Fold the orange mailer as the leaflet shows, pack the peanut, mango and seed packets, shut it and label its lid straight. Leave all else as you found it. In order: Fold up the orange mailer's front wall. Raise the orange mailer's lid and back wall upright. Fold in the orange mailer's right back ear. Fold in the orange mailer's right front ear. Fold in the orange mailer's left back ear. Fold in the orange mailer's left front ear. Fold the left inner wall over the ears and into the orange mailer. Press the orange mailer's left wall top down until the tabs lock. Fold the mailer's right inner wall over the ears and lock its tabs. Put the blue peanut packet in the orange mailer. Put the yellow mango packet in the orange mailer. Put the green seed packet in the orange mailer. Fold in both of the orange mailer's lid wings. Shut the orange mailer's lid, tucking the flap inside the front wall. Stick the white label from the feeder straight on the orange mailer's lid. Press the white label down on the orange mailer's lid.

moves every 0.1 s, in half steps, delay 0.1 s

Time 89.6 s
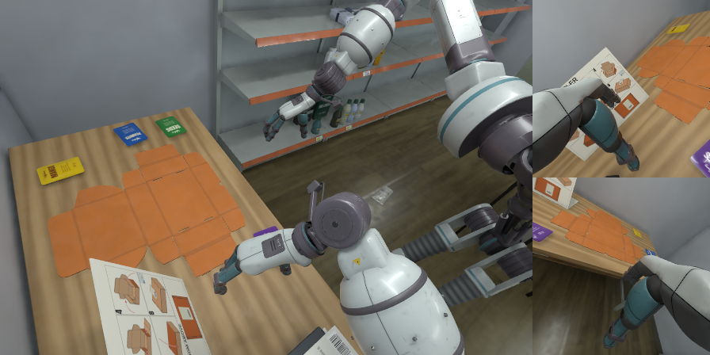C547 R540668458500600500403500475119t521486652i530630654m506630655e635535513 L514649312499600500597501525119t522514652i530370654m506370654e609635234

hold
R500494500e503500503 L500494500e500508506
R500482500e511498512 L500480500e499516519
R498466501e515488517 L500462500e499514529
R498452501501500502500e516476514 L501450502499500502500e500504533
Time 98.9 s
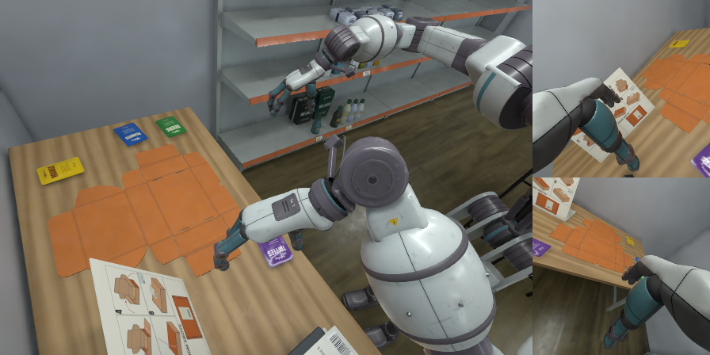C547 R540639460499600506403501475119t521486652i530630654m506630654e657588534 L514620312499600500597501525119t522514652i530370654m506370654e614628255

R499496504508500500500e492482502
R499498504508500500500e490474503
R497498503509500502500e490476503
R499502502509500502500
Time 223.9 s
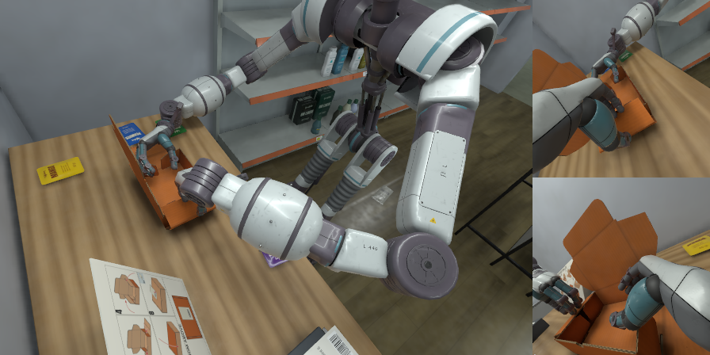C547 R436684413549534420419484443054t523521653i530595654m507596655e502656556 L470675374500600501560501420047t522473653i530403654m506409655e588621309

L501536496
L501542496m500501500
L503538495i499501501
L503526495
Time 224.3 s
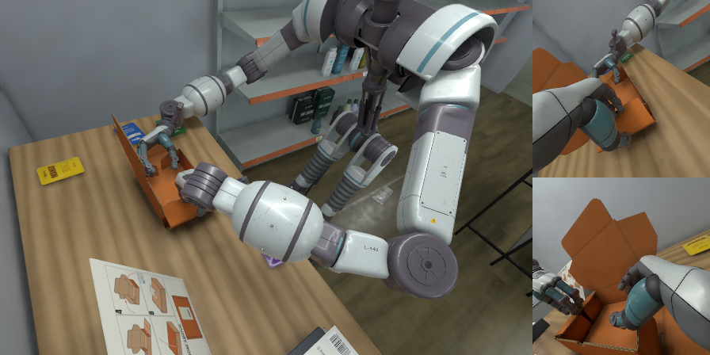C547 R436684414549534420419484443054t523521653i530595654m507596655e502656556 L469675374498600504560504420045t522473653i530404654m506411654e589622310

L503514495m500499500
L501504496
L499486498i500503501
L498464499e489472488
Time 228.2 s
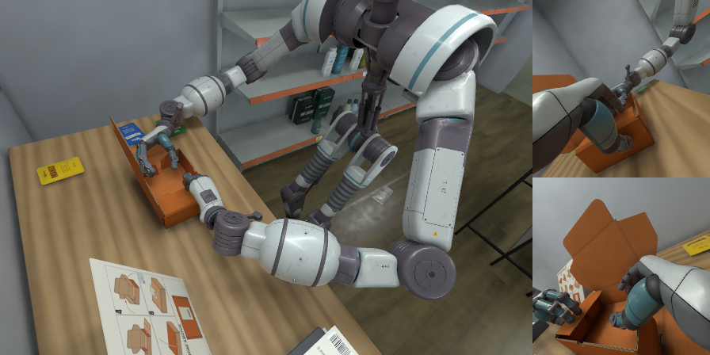C547 R436684413549534420419484444054t523521653i530595654m507596655e502656557 L469680385468584543551554433057t522481653i529404655m506404654e607643319

L490498511469500477500t500498500
L492498508469500477500
L493498506469500477500t500497500
L495500503472500478500
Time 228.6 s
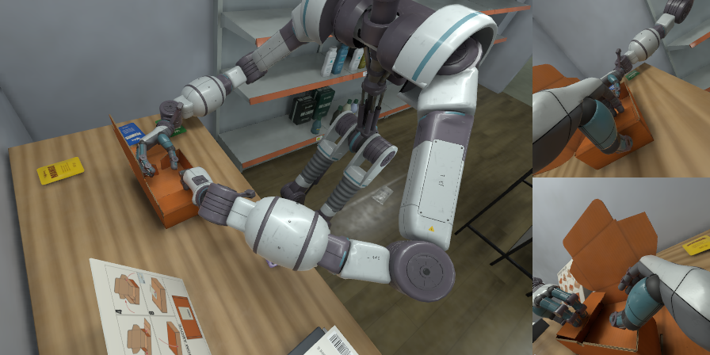C547 R436684413549534420419484444054t523521653i530595654m507596655e502656556 L468681387485597520558525423057t521481653i529404655m506404654e592629313

L496500501482500486500
hold
hold
L500500500500500500500
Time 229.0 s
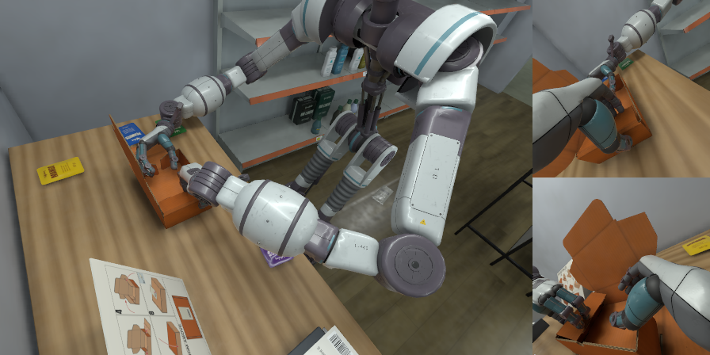C547 R436684413549534420419484443054t523521653i530595654m507596655e502656557 L468681387493599510560512421056t522480653i529404655m506404654e587626312

hold
L498500501
L499502498498500499500t500499500i500503500m500503500
L500504494495500495500i500505500m500505500
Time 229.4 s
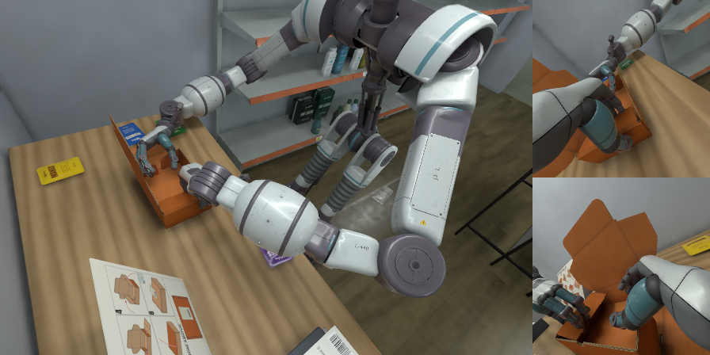C547 R436684413549534420419484444054t523521653i530595654m507596655e502656557 L468681387493599509560511421055t521480653i529405655m506404654e587626312

L500506492494500493500i500505500
L500506494492500492500i500505500m500505500e483484496
L499506498490500492500i500505500m499500500
L499506498490500492500i500505500
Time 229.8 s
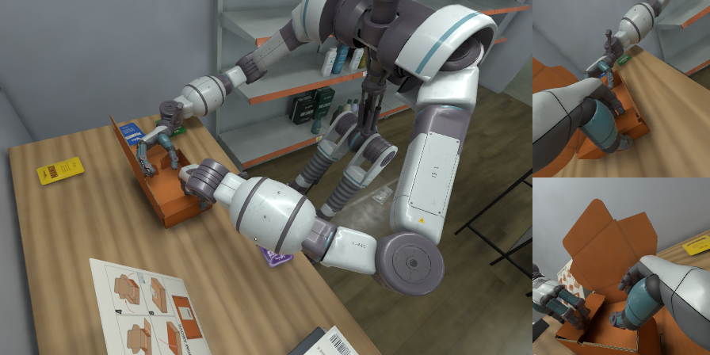C547 R436684413549534420419484444054t523521653i530595654m507596655e502656557 L468682385497600504560505420050t522480653i529411655m506408655e585624312

L503510495492500494500i500502500m500499500
L503512495t500493499i500504499m501503499
L503512495
L502514493
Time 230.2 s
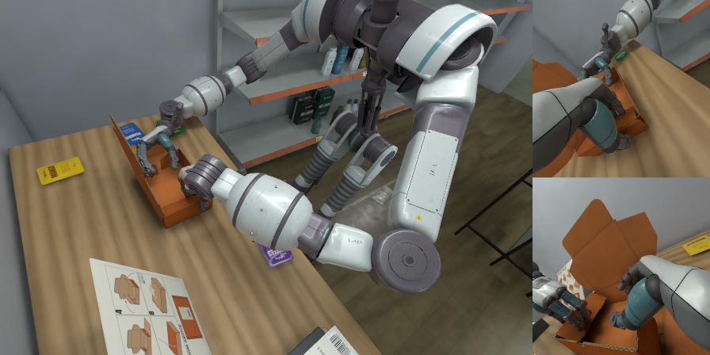C547 R436684413549534420419484443054t523521653i530595654m507596655e502656557 L469683385500600500560500420044t522474653i529411655m506409654e583623312

L504516493
L504516493m500502500
L504514493t500498500i500506499m500503500
L502512493
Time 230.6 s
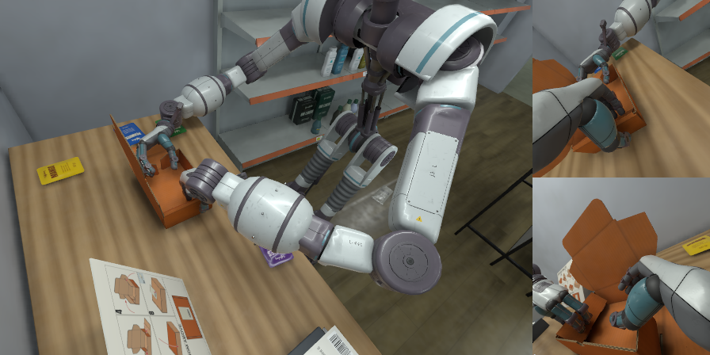C547 R436684413549534420419484443054t523521653i530595654m507596655e502656557 L470686384500600500560500420040t522472652i529412654m506411654e584624312

L503512495t500498500m500502500
L503510495t500498500i500505499m500502500
L503510495i500505500
L503508495t500498500m500502500
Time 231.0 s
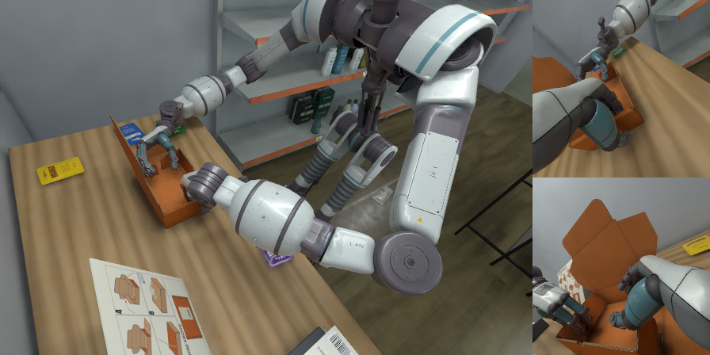C547 R436684413549534420419484443054t523521653i530595654m507596655e502656557 L470688383500600500560500420035t522470652i529416654m506414654e585625312

L503508495t500497500i500505500m500502500
L501508496t500496500i500505499m500503500
L501508496t500495499i500505499m500503500
L503504495t500494499i500506499m500503500
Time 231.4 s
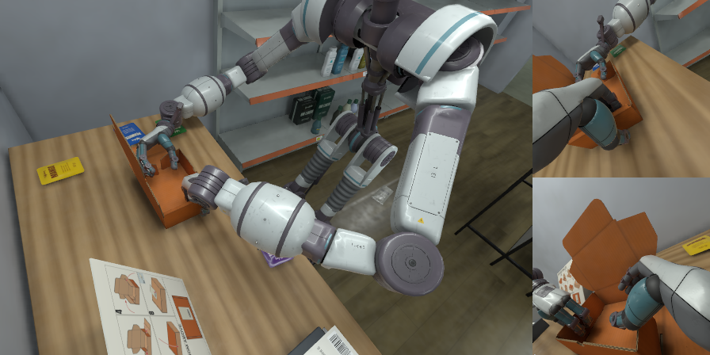C547 R436684413549534420419484444054t523521653i530595654m507596655e502656557 L471689382500600500561500420028t522467652i529420654m506416654e586625312

L503504495t500494499i500506499m500503500
Lt500495499i500506499m500503499
L499502498502500501500t500495499i500507498m500504499
L499500496505500505500t500495499i500507498m500504499
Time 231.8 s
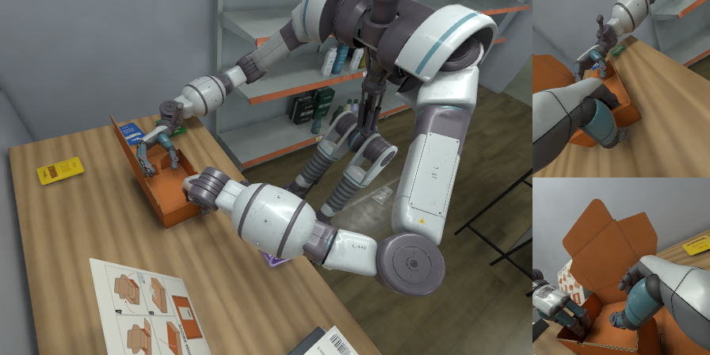C547 R436684413549534420419484444054t523521653i530595654m507596655e502656557 L471690382500600500560500420018t522460651i529424654m506420653e586625312

L501500496508500506500t500495499i500507498
L503500495510500506500t500495499i500508498m500503500
L503502495510500506500t500495499i500509498
L503500495508500506500t501495499i500510498m500503500
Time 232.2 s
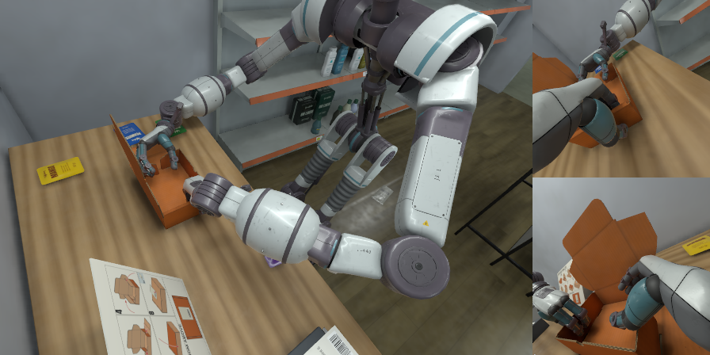C547 R436684413549534420419484443054t523521653i530595654m507596655e502656557 L471690381495600506560508421008t522454650i529426653m506424653e591627312

L503500495508500508500t501495499i500510497m500503499
L503500495510500508500t501494499i500512497m500504499
L503502495510500506500t501492498i500513496m500505499
L503500495510500506500t501491498i500514496m500505499
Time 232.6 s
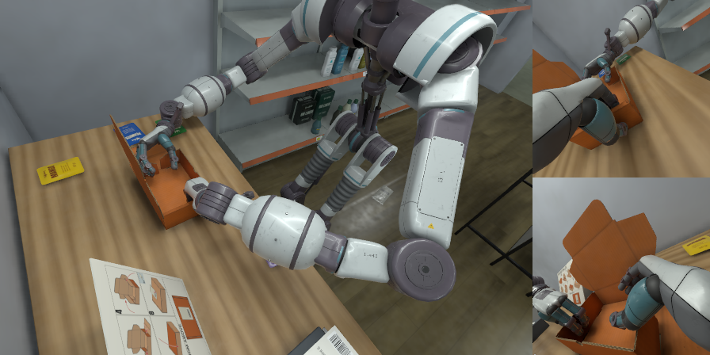C547 R436684413549534420419484444054t523521653i530595654m507595655e502656557 L471689381491599512560515421005t523452650i530427654m506426653e594629312

L503500497510500506500t501489497i499515495m500506499
L503502495508500508500t501488496i499516495m500507498
L503502495506500507500t501486495i499517494
Li500518493m500507497
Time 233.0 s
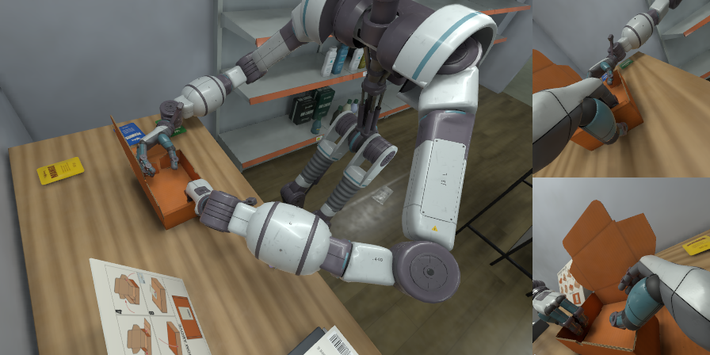C547 R436684413549534420419484444054t523521653i530595654m507595655e502656557 L472689381486597518559523423004t522452651i529428655m506427654e598631312

Lt502484494m500508497
Li500519493
L500502500499502496500t502483493i499519492
L499502502492502492500t502482493m501508496e480484493
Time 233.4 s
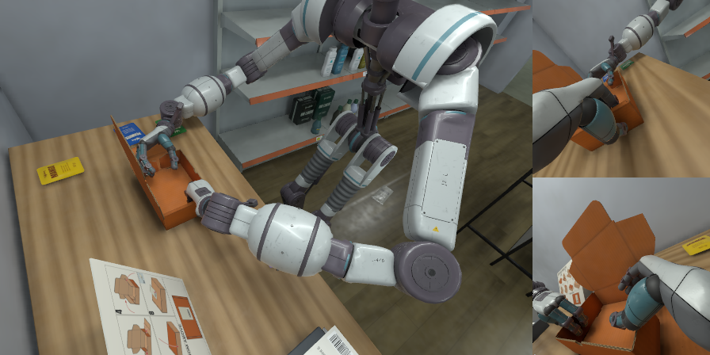C547 R436684413549534420419484444054t523521653i530595654m507596655e502656557 L472689381486597518559523422003t522452651i530429655m505428654e598631312

L497504503487500489500
L495506503484500488500
L495508503484500488500
L495510503484500488500
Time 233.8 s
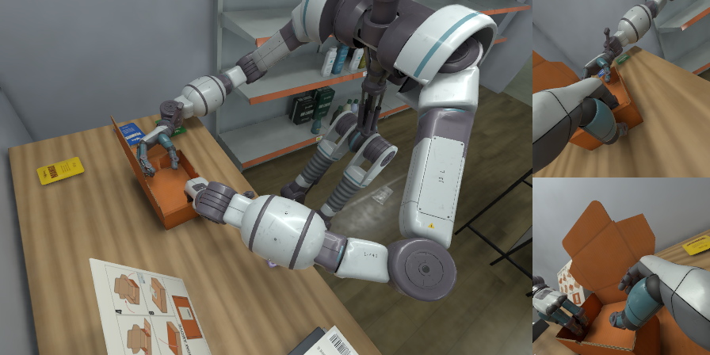C547 R436684413549534420419484444054t523521653i530595654m507596655e502656557 L472689381493599509560512421003t522453651i529429655m506429653e593628311

L495512503484500488500
L497516503484500488500t502480492m500506498
L497518503484500488500
L495522503484500488500
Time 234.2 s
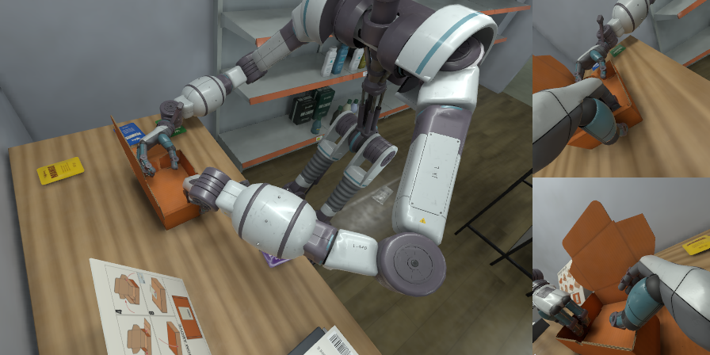C547 R436684413549534420419484444055t523521653i530595654m507596655e502656557 L471689381501600498560498420003t522454651i529430654m506430653e587625312

L496520501489500490500
L498516501499500496500
L498512499502500501500e504500499
hold
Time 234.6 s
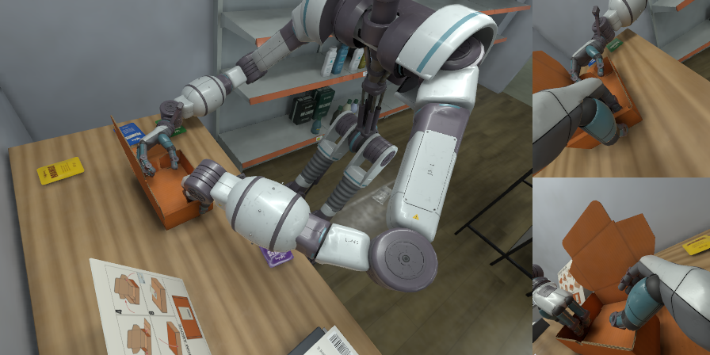C547 R436684414549534420419484443054t523521653i530595654m507596655e502656557 L471690382505600494560492421004t522455651i529432654m506431653e582624312

hold
Lt501484494i500512495
Lt500494499i500504499m500501500
L498512501t500501500i500499500m500499500
hold
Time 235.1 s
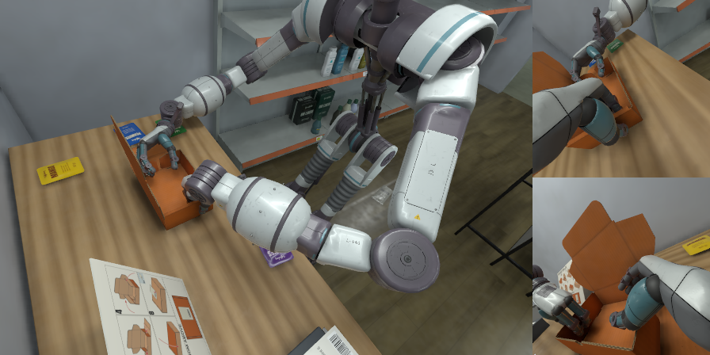C547 R436684414549534420419484443054t523521653i530595654m507596655e502656557 L471690382504600494560493421004t522456652i529431654m506431653e582623312

Li500499500m500499500
Lt500500499i500499500m500499500
Lt500502500i500497500m500497500
Lt500508500i500490500m500490500
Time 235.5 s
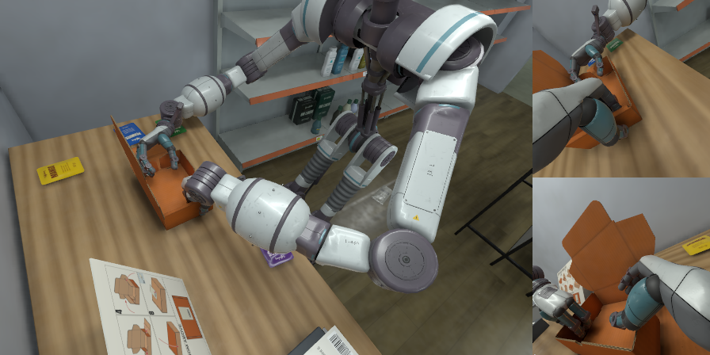C547 R436684413549534420419484444055t523521653i530595654m507596655e502656557 L471691382504600494560492421008t522458652i529429654m506429653e582623312

Lt500513501i500485500m500487500
Lt500514501i500481500m500482501
Lt499509501i501484500m500484501
Lt499504501i501495501m500488501
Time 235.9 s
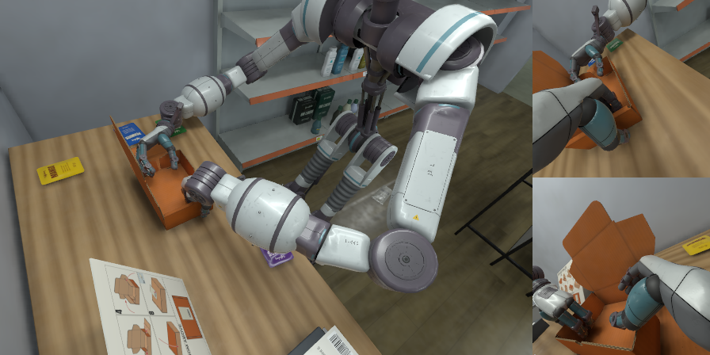C547 R436684413549534420419484444055t523521653i530595654m507596655e502656557 L471691382504600494560493421036t522470652i529413654m506414653e582623312

Li500503500
Li500506500m500502500
L498500501i500505500m500507500
Li500505500m500507500
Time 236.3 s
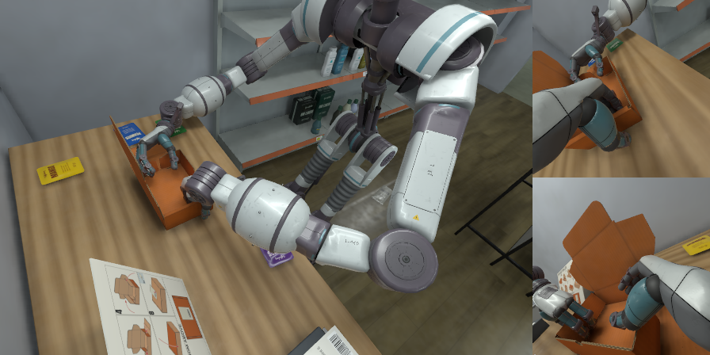C547 R436684413549534420419484444055t523521653i530595654m507596655e502656557 L471691382504600494560493421048t521474653i530408655m506403654e582623312

hold
L498500501m500502500
L498494501
L498472499
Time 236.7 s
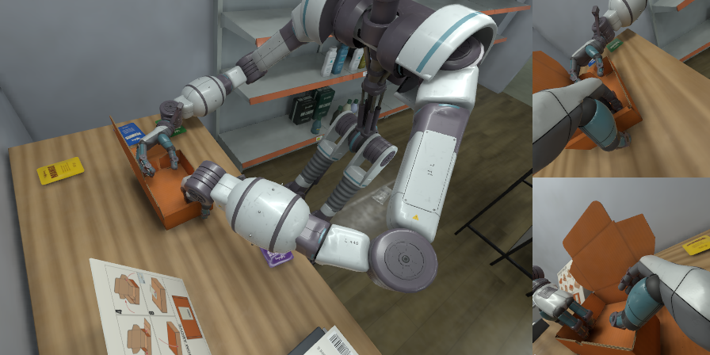C547 R436684413549534420419484444055t523521653i530595654m507596655e502656557 L471690382504600494560493421043t521474653i530411655m506410654e582623312

L495446495
L492432494
L493436487502500499500
L495446472507502502500
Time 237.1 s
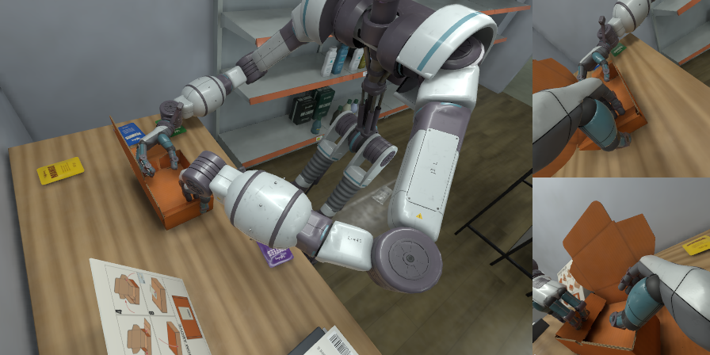C547 R436684413549534420419484444055t523521653i530595654m507596655e502656556 L470679381504600494560493421042t521474653i530412655m506411654e581618310

L495460458510502506500i500499500
L499480457508500506500i500498500e527488485
L505500470505500503500
L506516482
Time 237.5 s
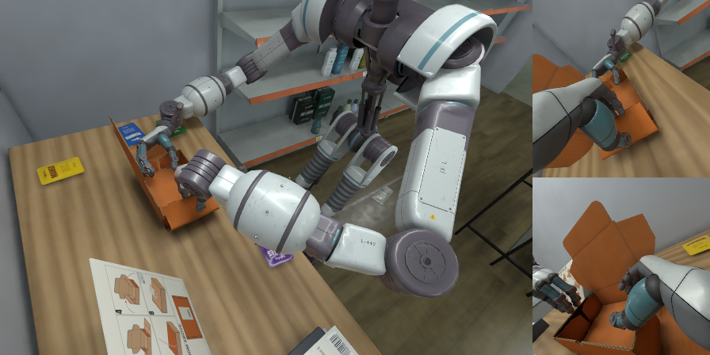C547 R436684413549534420419484444055t523521653i530595654m507596655e502656557 L469672374500600499560499420042t521474653i530411655m506411654e586616307

L504522493
L501524498
L499524498
L499528498
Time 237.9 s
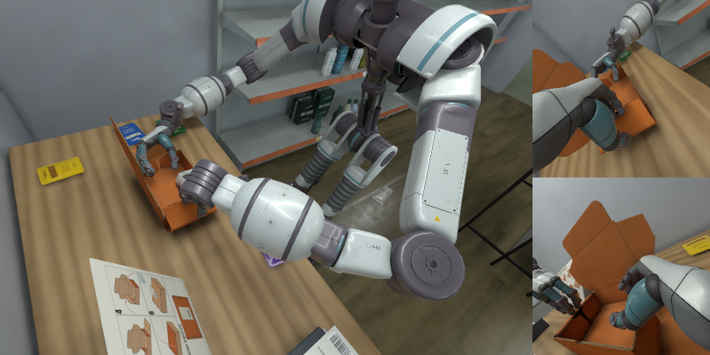C547 R436684413549534420419484444054t523521653i530595654m507596655e502656557 L470674372500600500560500420042t521474653i530411654m506411654e587617307

L499534498
Rm499500500 L501538498i500498501
L501542496
L503534495i500496502m500498501
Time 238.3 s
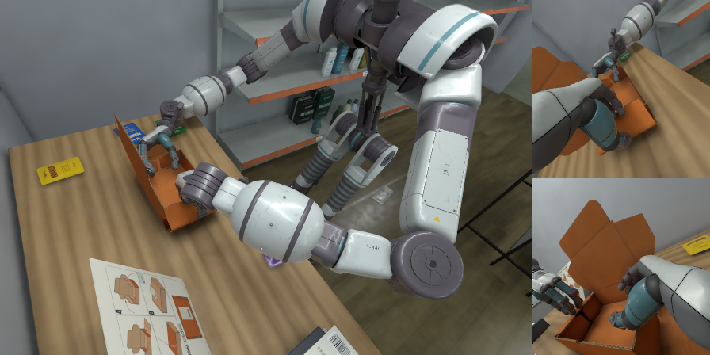C547 R436684414549534420419484444054t523521653i530595654m507596655e502656556 L470675373499600502560502420041t521474653i530413653m506412654e588618308

L503522495i500495502
L501510496
L499496498i500495502m500498501
L499476498
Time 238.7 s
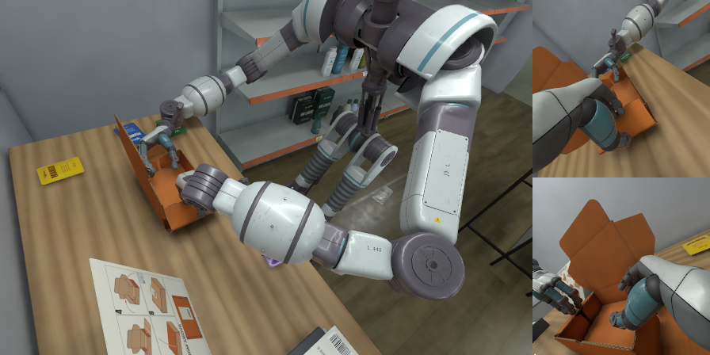C547 R436684414549534420419484443054t523521653i530595654m506596655e502656557 L470675372499600502560502420042t521474653i530412654m506411654e588619308

L498454501m500501500e491470490
L498442501i500501500m500501500e493466487
L500446500i500503499e494472491
L500468500
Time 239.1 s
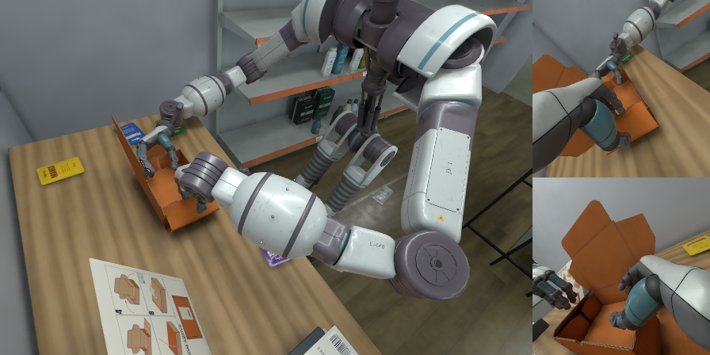C547 R436684413549534420419484444054t523521653i530595654m506596655e502656557 L470665372500600500560500420044t521474653i530408656m506410655e587613305

L498488499
hold
hold
L503514510513500509500t500501500i500499500m500499500
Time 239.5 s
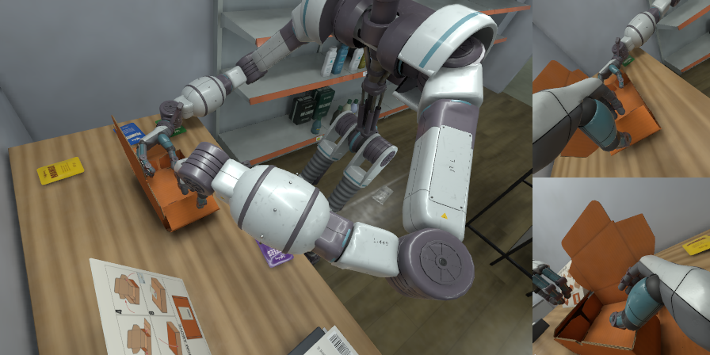C547 R436684413549534420419484444054t523521653i530595654m506596655e502656556 L470663372500600500560500420043t521474653i530411655m506411655e587612305

L505526519525500518500t500505500i500495500m500495500
L510534524531500523500t500506500i500493500m500493500
L508530523531500525500
L507530521528500522500
